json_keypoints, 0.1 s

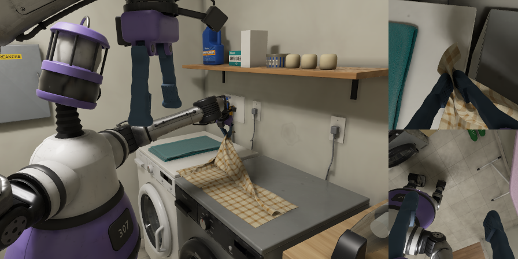R 409 -260 508, 0 0 -100, 0 -100 0, 100. L 341 832 150, 13 44 -89, 94 -33 -3, 2. Camera 563 -624 582, -26 93 -26, 97 26 -3
{"right": {"points": [409.4, -260.0, 628.2, 409.4, -200.0, 508.2, 409.4, -320.0, 508.1]}, "left": {"points": [325.8, 779.2, 256.4, 351.6, 828.3, 149.4, 330.9, 835.6, 150.0]}}

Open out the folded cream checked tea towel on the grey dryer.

{"right": {"points": [409.5, -260.0, 628.0, 409.6, -200.0, 508.1, 409.6, -320.0, 508.0]}, "left": {"points": [325.6, 779.4, 256.4, 351.2, 828.5, 149.4, 330.9, 835.7, 150.0]}}
